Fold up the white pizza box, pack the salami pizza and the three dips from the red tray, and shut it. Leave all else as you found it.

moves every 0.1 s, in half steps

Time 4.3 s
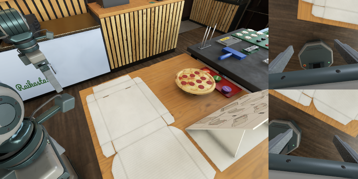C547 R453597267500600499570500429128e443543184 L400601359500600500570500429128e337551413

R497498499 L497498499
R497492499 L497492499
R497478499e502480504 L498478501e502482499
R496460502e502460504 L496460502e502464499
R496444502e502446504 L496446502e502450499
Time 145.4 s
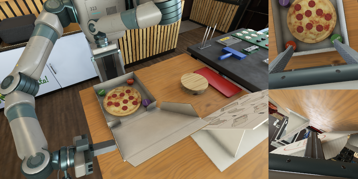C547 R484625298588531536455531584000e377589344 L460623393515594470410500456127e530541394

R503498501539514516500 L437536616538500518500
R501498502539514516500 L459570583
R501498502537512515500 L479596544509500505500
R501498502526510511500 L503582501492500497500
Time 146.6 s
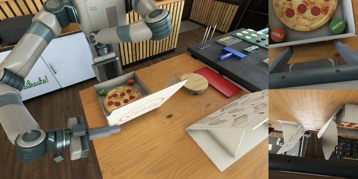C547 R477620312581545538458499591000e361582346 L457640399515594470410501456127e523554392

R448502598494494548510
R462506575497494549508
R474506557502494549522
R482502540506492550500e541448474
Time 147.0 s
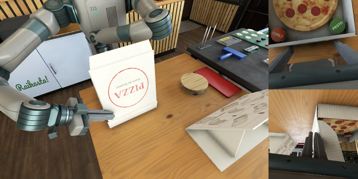C547 R469620325564567538457490590005e355572345 L457640399515594470410501456127e523554392

R486500534509492551540e562448467
R487500536510488550534
R490500543514486548540
R489502541515488546535
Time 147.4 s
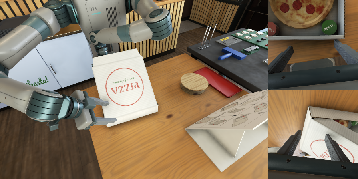C547 R467621330541580544457474586083e364564340 L457640399515594470409501458127e523554392

R489500531514488542540
R488502527513488540534
R489500526512488538500 L496496502501498502469
R493498518507492527500 L468488512511498506500
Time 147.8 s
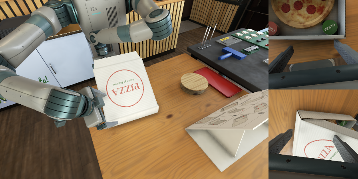C547 R465621334518583553460457581128e377561337 L457640399515594470410501457113e523554392

R497500512 L434476524525500513460
R497518512492498501500 L411464531533500516468
R494536516479500492500 L409456530536500517460
R493544518470500485500 L432454525528500514500
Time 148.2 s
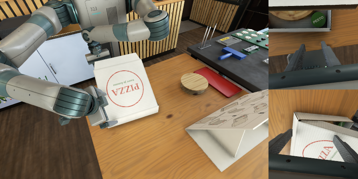C547 R464624336513585551460457581128e378561337 L445635402508599485410501456035e519555391

R494538516464500483500 L461452515520500511465
R496528515464500483500 L484450509512500508500
R497522514467500484500 L495450504
R498512512475500487500 L499464503503500503500
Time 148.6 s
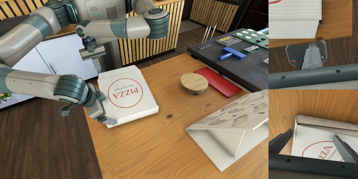C547 R463630338520591535458476587128e367562339 L440628404503600494410500456000e520552391

hold
L501492502
R501500502
hold
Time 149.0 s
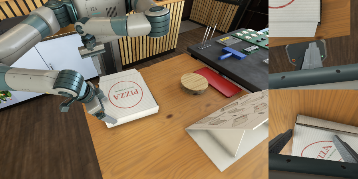C547 R463631339525593527457485589128e364562340 L440624404502600495410500456000e521551391

hold
R504498505500506500500 L524502496503506501500
R508498508500514500500 L547504488505514502500
R511498511500520500500 L569506484508520503500
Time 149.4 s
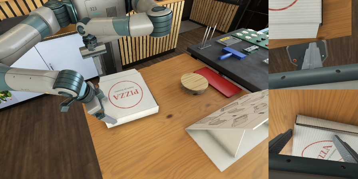C547 R463631339525593527460485590128e363562340 L442625403502600497409500459000e525552392

R514498512500522500500 L571510483508522503500
L551528491505516502500
L525548502
R502498504e502494499 L506562508
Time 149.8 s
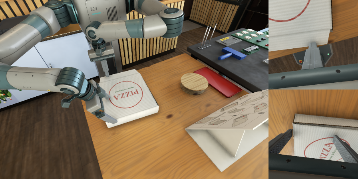C547 R465631340528593524468485594128e363562341 L452629401500600500405500469000e535555395

L500564511
L499554509
L500548511
L501540506
